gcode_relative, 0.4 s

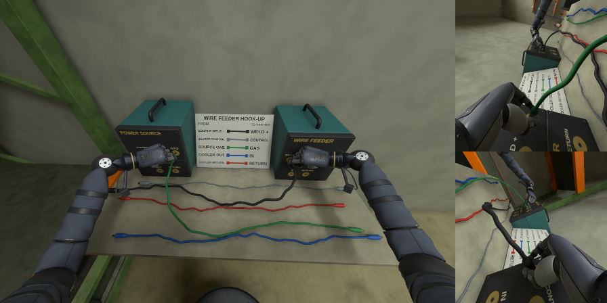R 589 -283 156, 53 36 -76, 0 90 43, 8, tips 16 31 124, 15 63 125, 6 45 63, -11 43 56, -22 42 51. L 592 237 179, 68 -29 -67, -3 91 -42, 4, tips 16 -33 124, 16 -60 125, 7 -45 63, -10 -43 56, -22 -42 51. Base. Head 0 42. Camera 133 0 636, 74 0 -67, 0 -100 0

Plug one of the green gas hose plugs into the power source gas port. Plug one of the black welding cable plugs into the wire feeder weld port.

T1 G91 G1 X0.0 Y0.0 Z0.0 A0.0 B0.0 C0.0 S0.0
T2 G91 G1 X3.0 Y0.3 Z-0.2 A0.0 B0.0 C-0.5 S0.0
